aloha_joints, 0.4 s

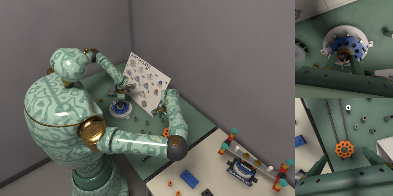R joints 107 54 -101 112 -118 102 -154, 446 -251 163, 0 0 -100, 0 100 0, 110. L joints 88 34 -99 120 116 -103 94, 350 126 64, -12 7 -99, -42 -91 -1, 40. Torso joints 337. Base. Camera -18 -697 1002, 42 57 -71, 80 -59 0
[1.542, 0.601, -1.736, 2.100, 2.016, -1.801, 1.643, 0.37, 1.865, 0.945, -1.771, 1.962, -2.054, 1.782, -2.692, 1.00, 0.337, 0.000, 0.000, 0.000]

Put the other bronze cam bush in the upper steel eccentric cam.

[1.489, 0.651, -1.705, 2.193, 1.859, -1.780, 1.688, 0.27, 1.867, 0.945, -1.770, 1.963, -2.053, 1.784, -2.693, 1.00, 0.336, 0.000, 0.000, 0.000]
